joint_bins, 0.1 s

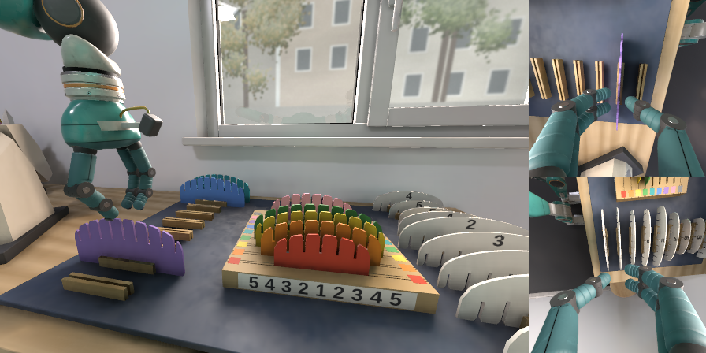R joints 123 100 -75 124 112 -94 52, 398 -303 265, 7 1 -100, 100 1 7, 19, tips 0 -19 145, 12 18 147, -12 18 147. L joints 118 95 -97 129 -85 73 -121, 410 289 120, 6 0 -100, -100 -1 -6, 20, tips 0 19 145, 12 -18 146, -12 -18 146. Torso joints 400. Base. Head 12 12. Camera 189 19 221, 96 20 -21, 21 -98 0

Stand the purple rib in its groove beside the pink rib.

128 128 128 128 128 128 128 40 128 128 128 128 128 128 128 128 128 128 128 128 128 128 128 128 39 128 128 128 128 128 128 128 128 128 128 128 128 128 128 128
